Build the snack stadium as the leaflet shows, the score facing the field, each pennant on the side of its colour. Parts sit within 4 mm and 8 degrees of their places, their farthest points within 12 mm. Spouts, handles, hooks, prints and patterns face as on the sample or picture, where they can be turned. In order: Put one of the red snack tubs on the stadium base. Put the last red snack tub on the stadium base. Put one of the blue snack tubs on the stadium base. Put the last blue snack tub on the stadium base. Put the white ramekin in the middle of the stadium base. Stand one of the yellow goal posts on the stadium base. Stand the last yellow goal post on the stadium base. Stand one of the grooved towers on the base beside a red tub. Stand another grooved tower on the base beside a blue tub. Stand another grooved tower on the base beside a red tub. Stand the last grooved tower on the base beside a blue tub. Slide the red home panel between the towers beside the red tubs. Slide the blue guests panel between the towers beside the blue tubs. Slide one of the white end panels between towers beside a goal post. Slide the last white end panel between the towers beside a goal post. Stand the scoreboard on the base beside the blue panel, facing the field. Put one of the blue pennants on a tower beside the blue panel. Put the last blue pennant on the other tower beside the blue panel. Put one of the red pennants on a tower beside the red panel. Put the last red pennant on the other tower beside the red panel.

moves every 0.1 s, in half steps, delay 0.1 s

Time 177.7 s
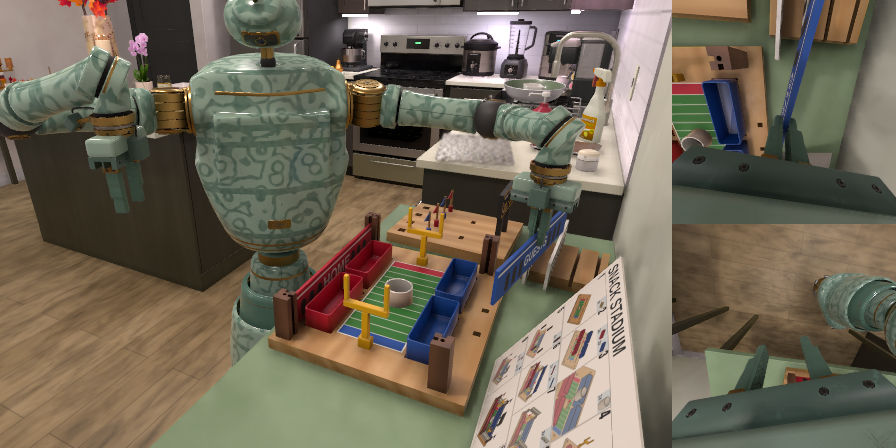C524 R404577438500600500508500600046e342541469 L594602453501600500576499436005e588556524

B488474467
B493485481
L506502499500500502500
hold
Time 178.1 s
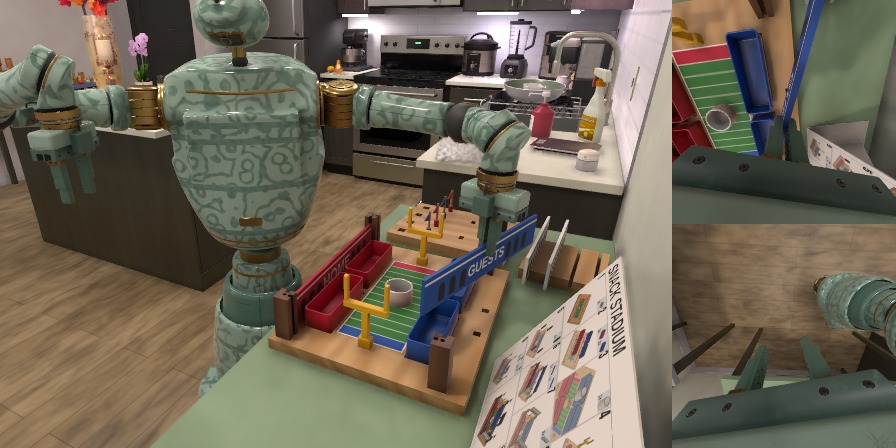C524 R379577447501600500518500598046e321541484 L570601442501600500570499428005e572556514

hold
hold
hold
L500498502
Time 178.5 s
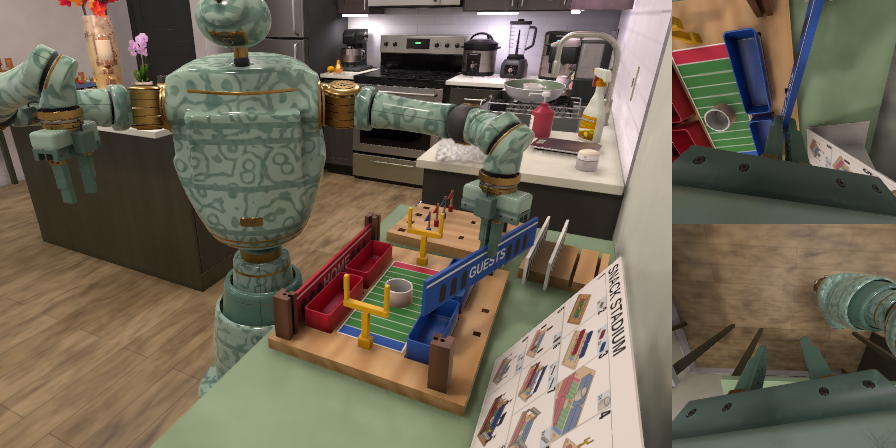C524 R381577447500600500518500598046e321541484 L571602442500600500570500428005e572556514

hold
hold
hold
L495488497500492500500
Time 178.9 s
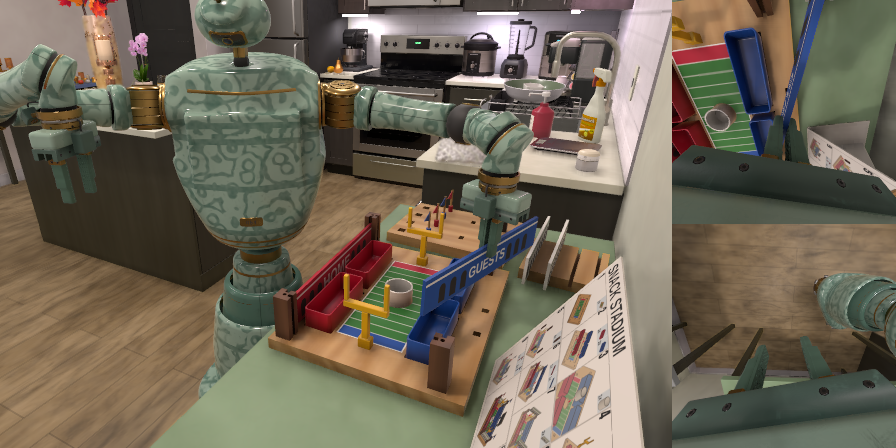C524 R381577447500600500518500598046e321541484 L571602442500600500570500428005e572556514

L488476491500482500500
L481464485500472500500
L475458484500464500500
L477474482500464500500
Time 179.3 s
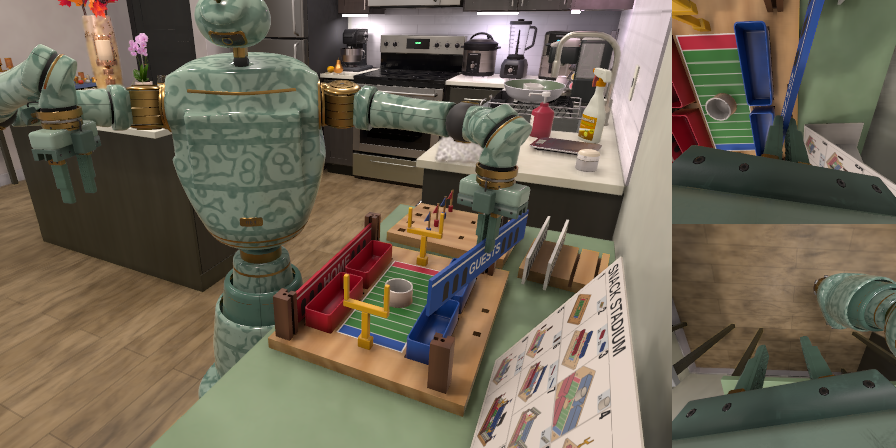C524 R381577447500600500518500598046e321541484 L569597440500600500578500438005e571554511

L481498485502468500500
L488516491500482500500
L494522499500494500500
L500512502
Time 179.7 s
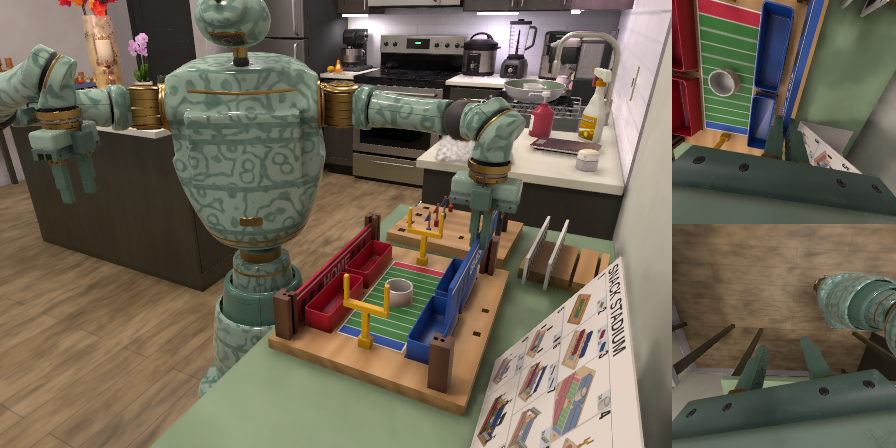C524 R380577447500600500518500598046e321541484 L565596437500600500590500456005e570553508

L501502502
hold
hold
L498506501498498500500
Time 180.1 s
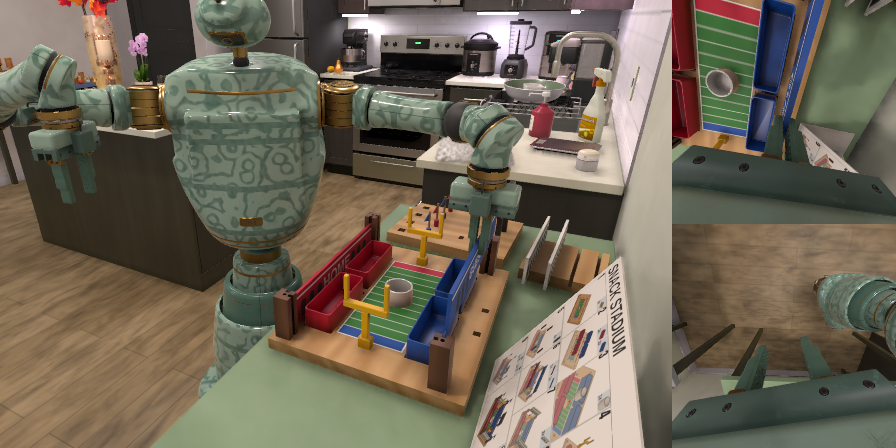C524 R380577447500600500518500598046e321541484 L565598437500600500590500457005e570554508

L498512501
L500512502
L500510502
L498510501
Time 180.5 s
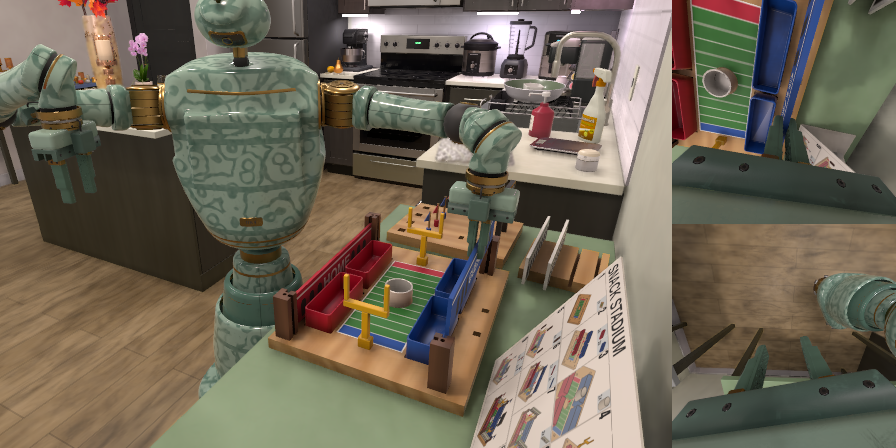C524 R381577447500600500518500598046e321541484 L565600437500600500590499457005e570555509

L500514502
L500526502
L500538500
L500542500
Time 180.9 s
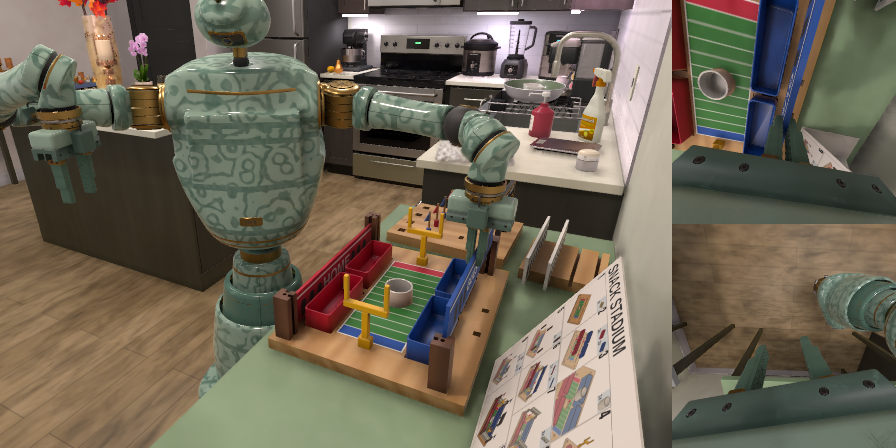C524 R380577447500600500518500598046e321541484 L565605437500600500590499457005e570556509

L500542502
L500544502
L500544502
L500540502
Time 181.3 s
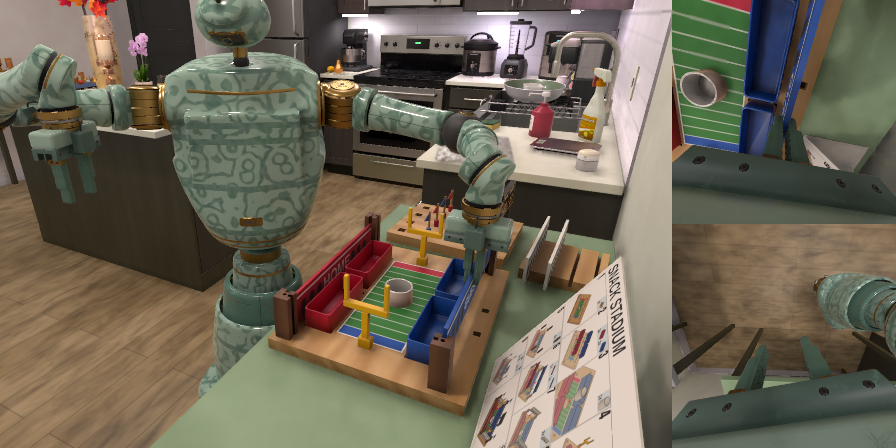C524 R381577447500600500518500598046e321541484 L565615437501600500590499457005e570560509

L500536502
L500528502
L500518502
L500508502
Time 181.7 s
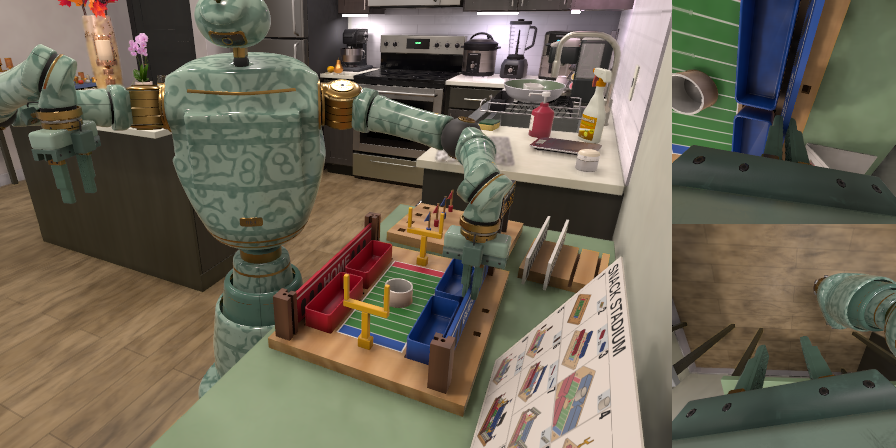C524 R381577447500600500518500598046e321541484 L565622437501600499590499457005e569563509

hold
hold
hold
L500500502500500500515
hold
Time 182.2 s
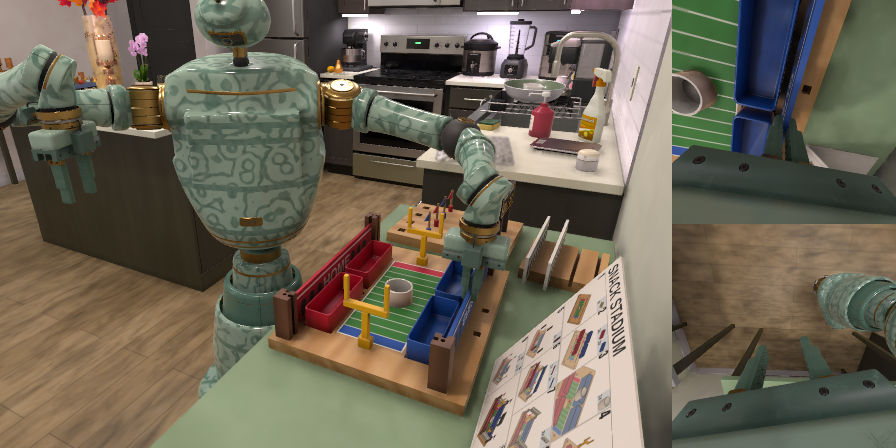C524 R380577447500600500518500598046e321541484 L565623437501600500590499457005e569564509

hold
hold
L498494501
L500478500
L501460502
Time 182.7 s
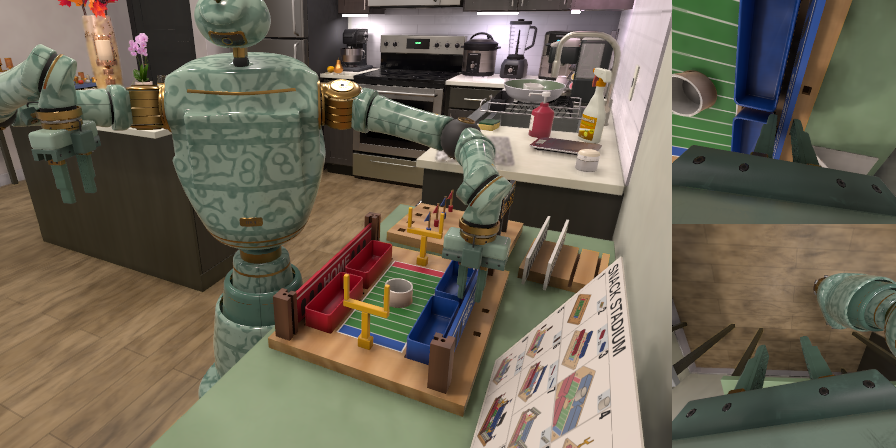C524 R380577447500600500518500598046e321541484 L564623438501600500590499457020e569564509

L506444508
L516438518500500500504
L540458548500502502500
L566482577500504502500
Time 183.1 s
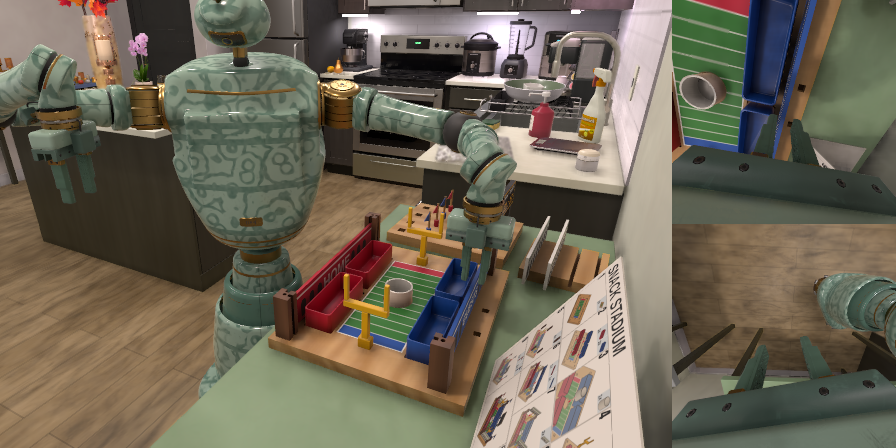C524 R380577447500600500518500598046e321541484 L566612439501600499590499457023e571560511

L579494592
L582496595502502500500
L582496595502504500500
L581496593500504500500
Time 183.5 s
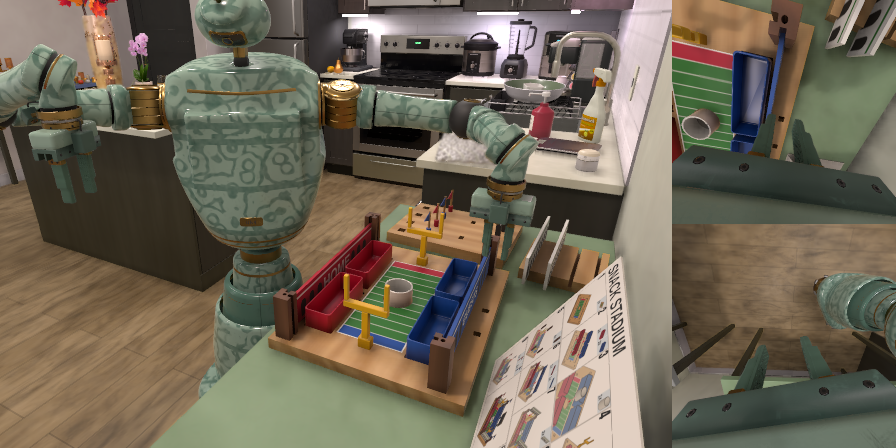C524 R381577447500600500518500598046e321541484 L582609458500600499589500455024e577556530

L582496595500504500500
L581496593
L579496592500502500500
L579496592500504498500
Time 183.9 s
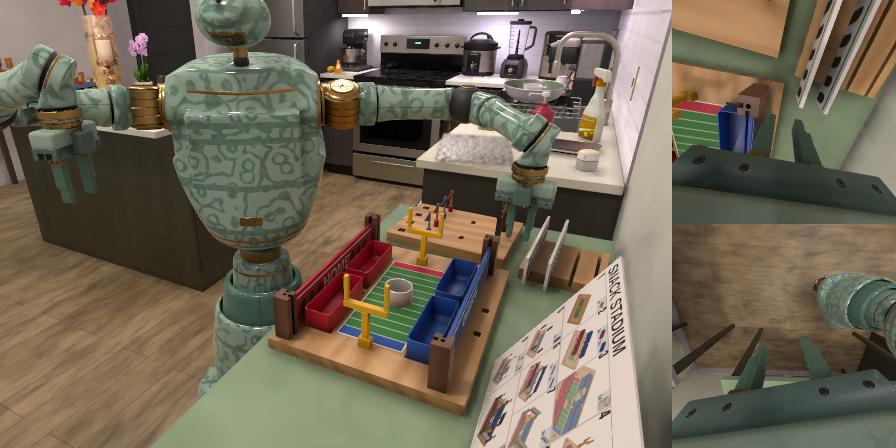C524 R381577447500600500518500598046e321541484 L600609478500600499588500453024e579550547

L581496593502504499500e495488546
L578498590502504500500
L565516575
L547536554500502498500
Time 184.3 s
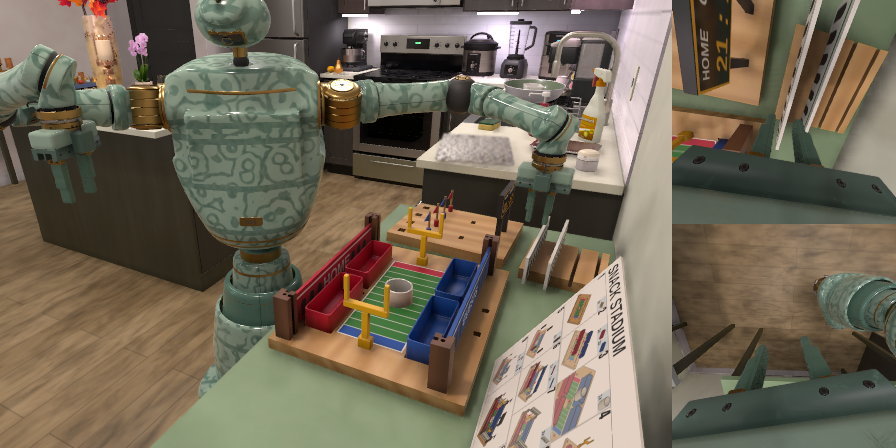C524 R380577447500600500518500598046e321541484 L617608498499600500587500450024e578546558

L524544528
L508540510
L500524502
hold
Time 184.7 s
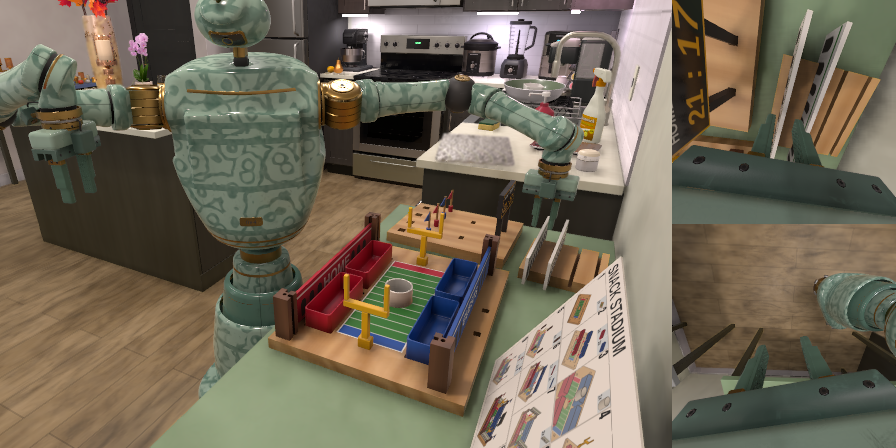C524 R380577447500600500518500598046e321541484 L623617505500600500586500449024e578547559

hold
hold
L497512497
L495524497
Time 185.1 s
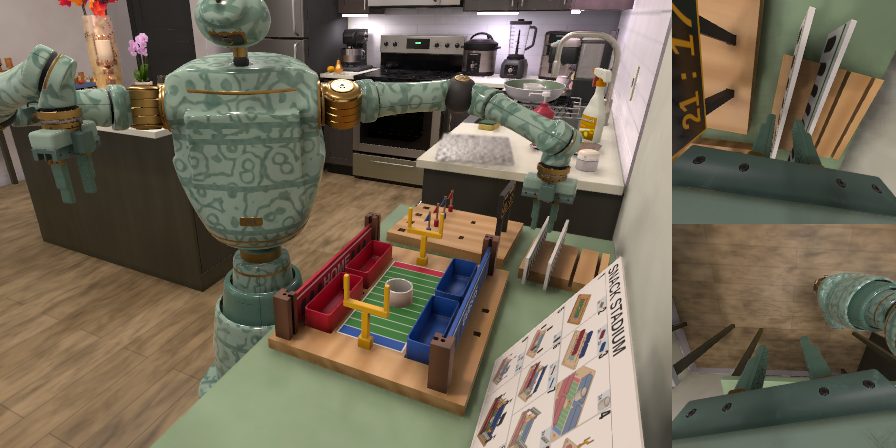C524 R380577447500600500518500598046e321541484 L623618505500600500586500449024e578547559

L497524497
L498518500500500500475
L500510500
L500504502
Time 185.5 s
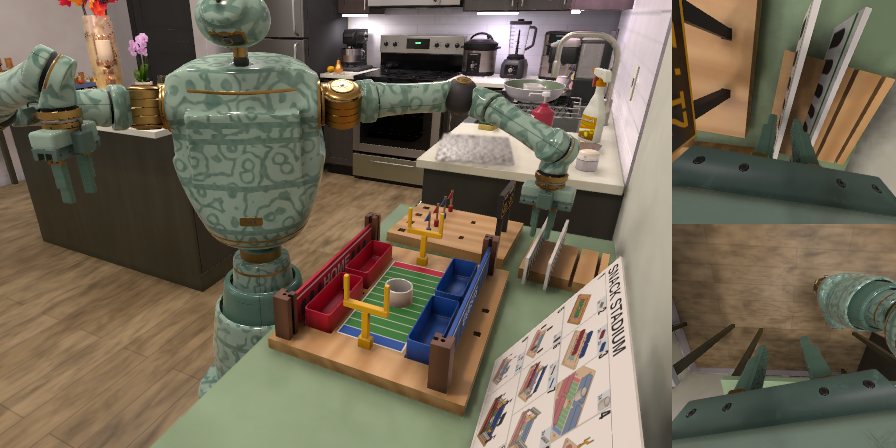C524 R381577447500600500518500598046e321541484 L622623504500600500586500449005e578547557

hold
L500500502
L500486502
L500466500
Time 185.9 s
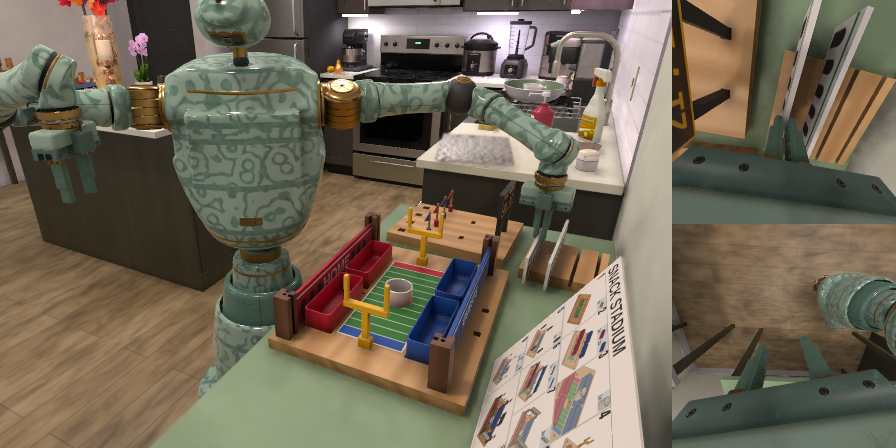C524 R381577447500600500518500598046e321541484 L622622505500600500586500449005e578547558

L500444500
L498428500
L498408500
L498394500
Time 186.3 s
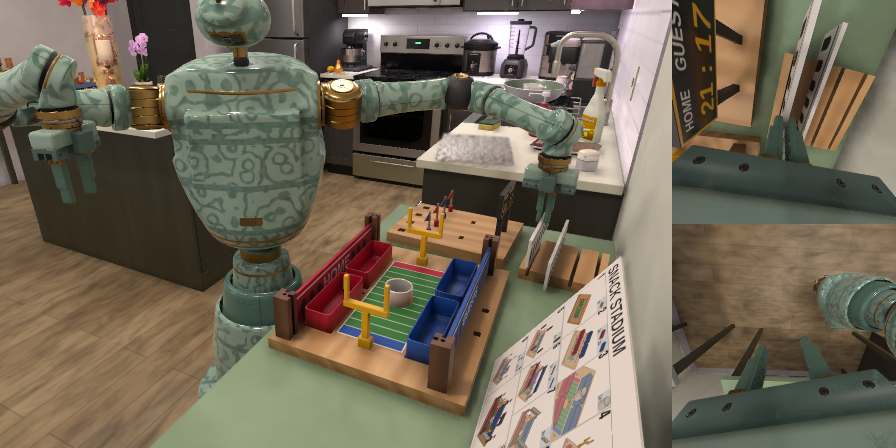C524 R381577447500600500518500598046e321541484 L622609504500600500586500449005e577545560

L484392498500508500500e498494508
L466394496500520500500
L438416494500538502500
L414442492501554502500
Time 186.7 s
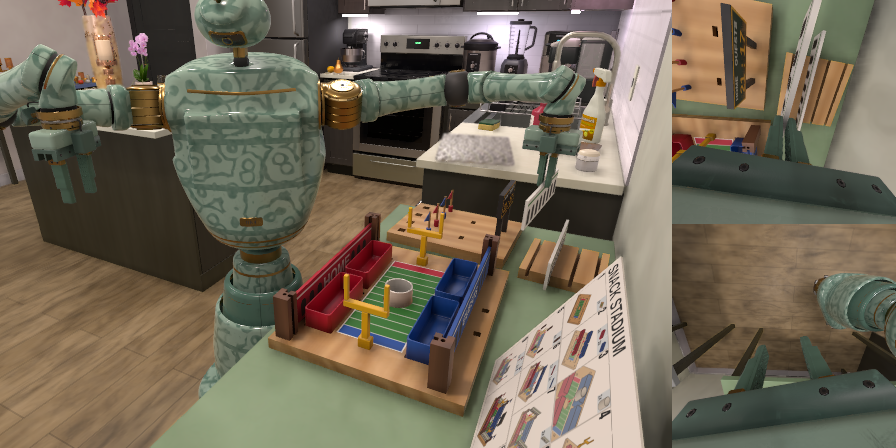C524 R381577447500600500518500598046e321541484 L617587504501600499580499440005e577543562

L401468491501562502500
L396482490500566502500e492498525
L393490491500566502500e493502521
L395494492501564502500e497504512
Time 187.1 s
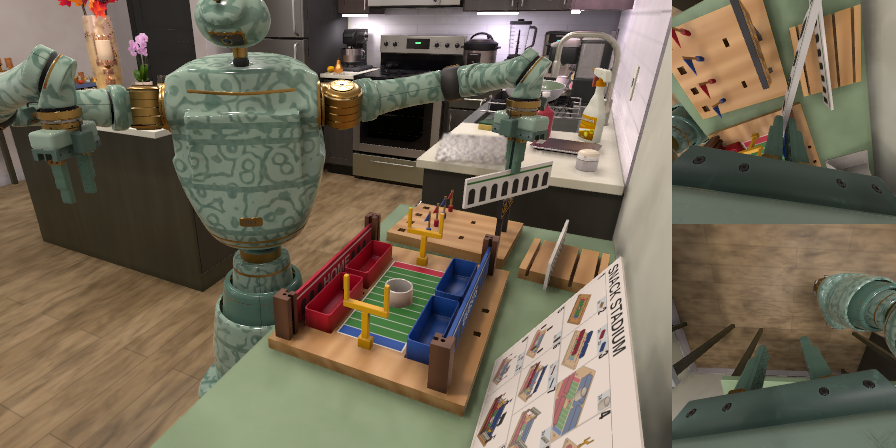C524 R380577447500600500518500598046e321541484 L596580502501600500546499411005e575541568

L393494491501566504500
L392492489499566504500
L394496490500566502500
L397502490501564502500
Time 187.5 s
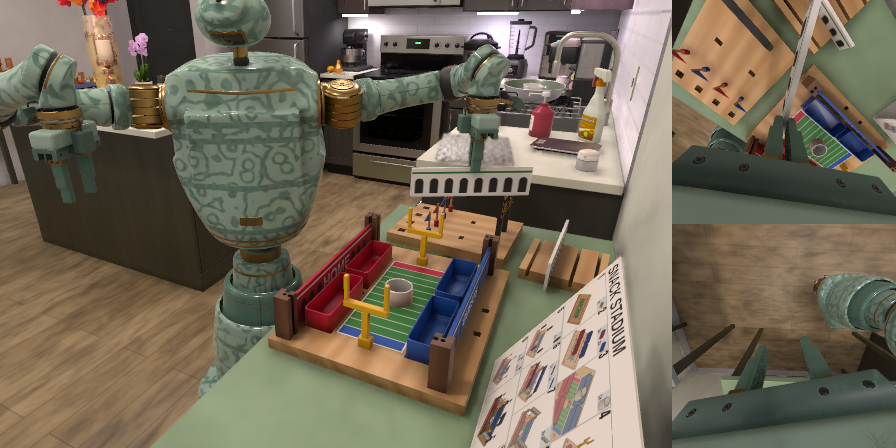C524 R380577447500600500518500598046e321541484 L574579500501600500499500400005e574541570

L411518494501554504500e508516475
L427536495499544504500
L452552495500530502500
L470560497500518502500
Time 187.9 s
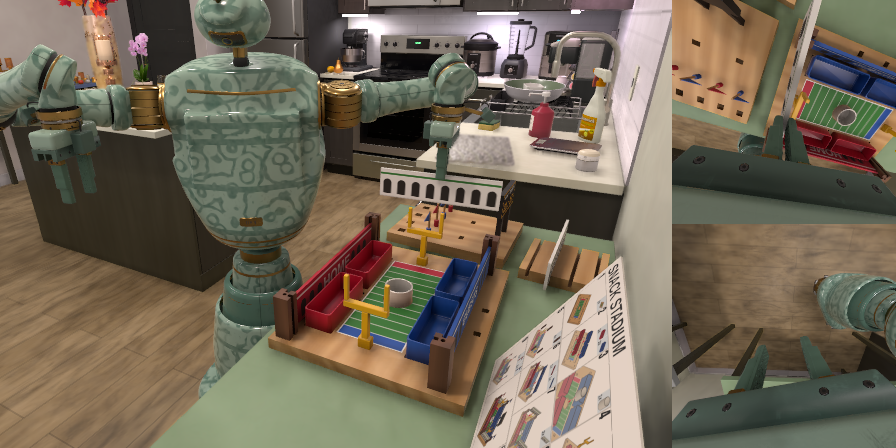C524 R381577447500600500518500598046e321541484 L557584498500600500462500407005e576544566

L485554501500508502500
L496542501
L500524502
hold
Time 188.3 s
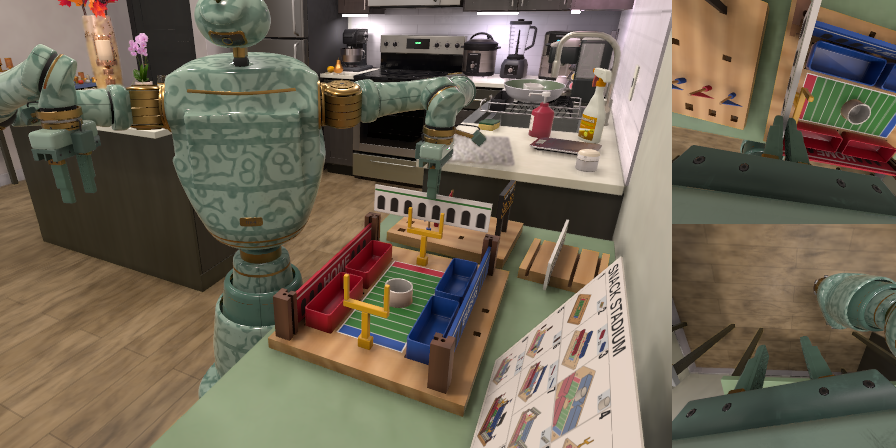C524 R381577447500600500518500598046e321541484 L554595498499600500458500409005e576545566

hold
hold
L501504502500502498500
L503510505501502496500
L503512503
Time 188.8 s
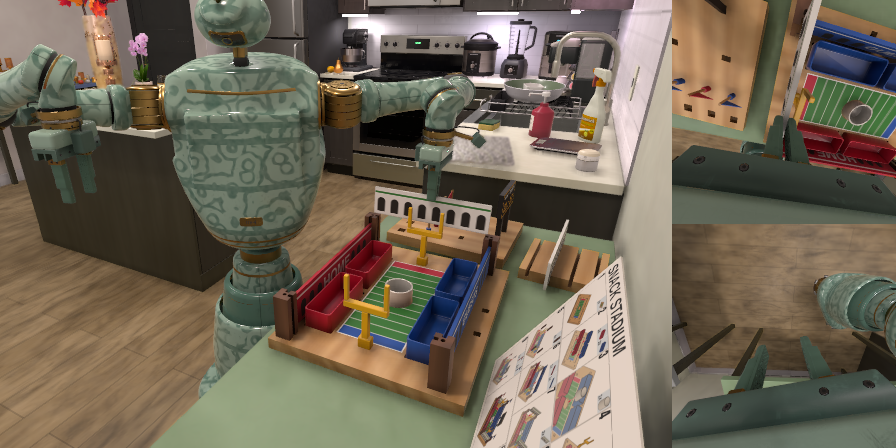C524 R380577447500600500518500598046e321541484 L554596498500600500457500410005e576545566

L501510502500500498500
L500508500
L500508500
L500510502
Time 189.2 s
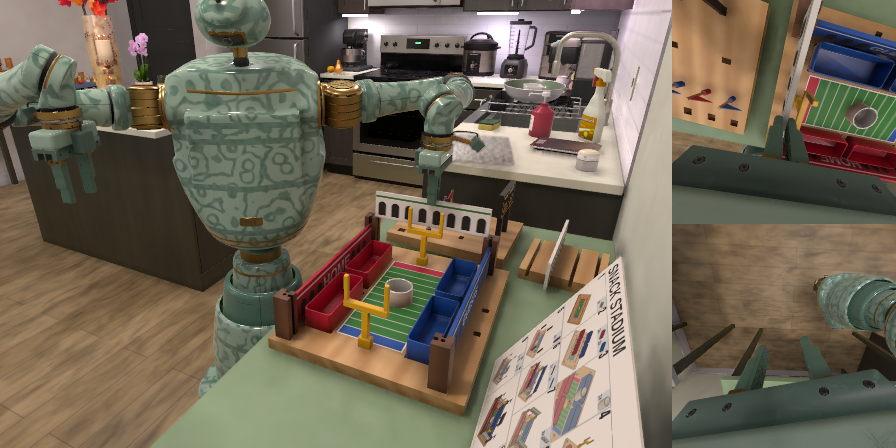C524 R380577447500600500518500598046e321541484 L555599498502600501457501410005e576545566

L500510502
hold
L500502500
L500500500
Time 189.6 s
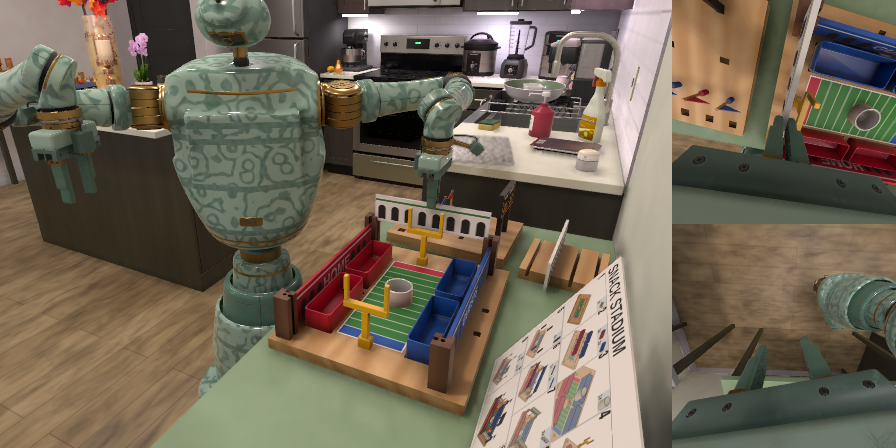C524 R380577447500600500518500598046e321541484 L555601498502600501457502410005e576545566

hold
L500500502
L500514502
L500530502e500512498
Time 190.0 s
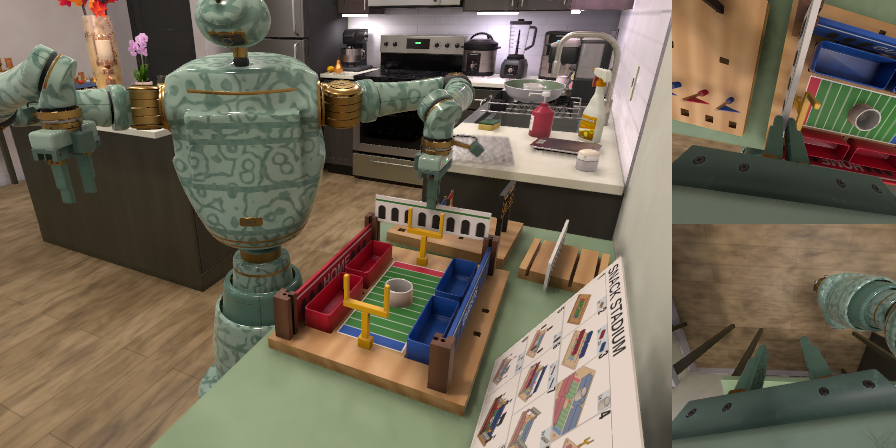C524 R380577447500600500518500598046e321541484 L555601498502600501457502410005e576545566

L500540500
L500544500
L500546502
L500542502
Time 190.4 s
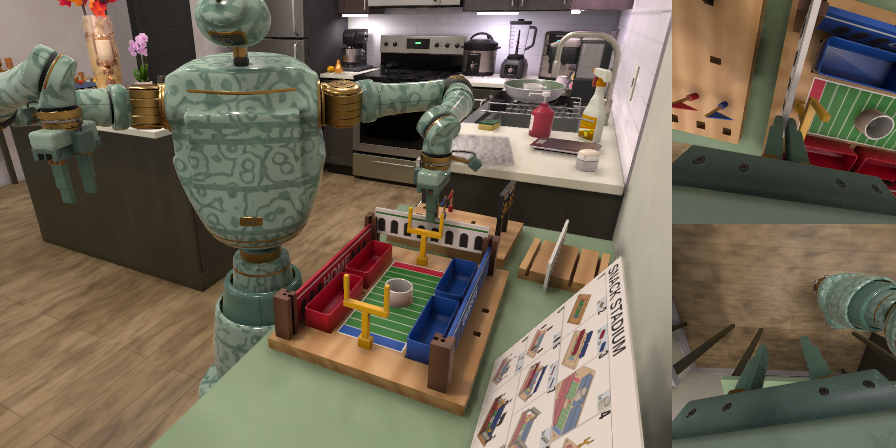C524 R381577447500600500518500598046e321541484 L555611498502600501457502410005e576547565

L500540502
L500538502
L500530500
L500520500
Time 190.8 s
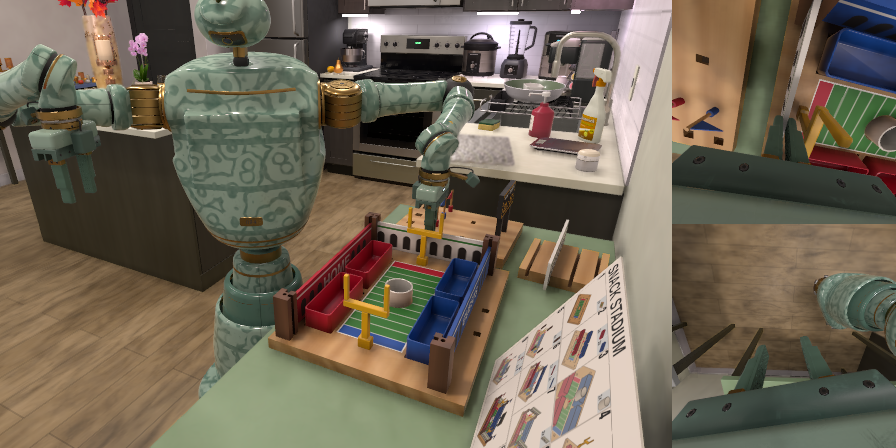C524 R380577447500600500518500598046e321541484 L555619498502600501457502410005e577548564

L500510502
hold
hold
hold
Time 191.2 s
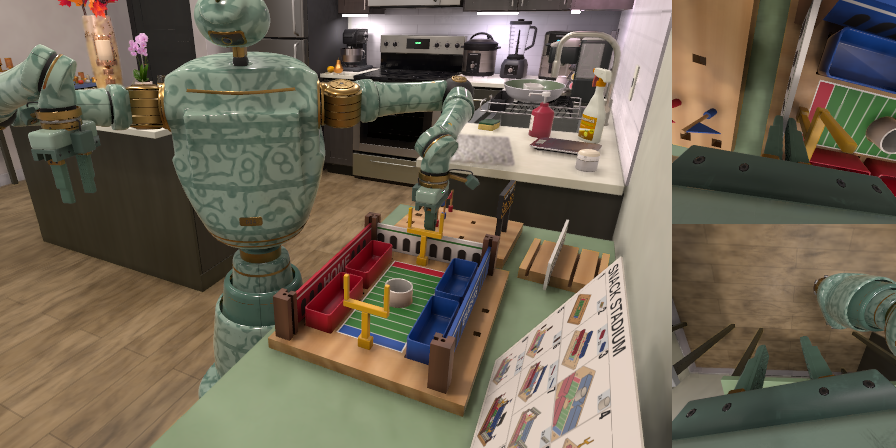C524 R380577447500600500518500598046e321541484 L555620498502600501457501410005e577548564

L500504502
L500500502500500500510
hold
hold
hold
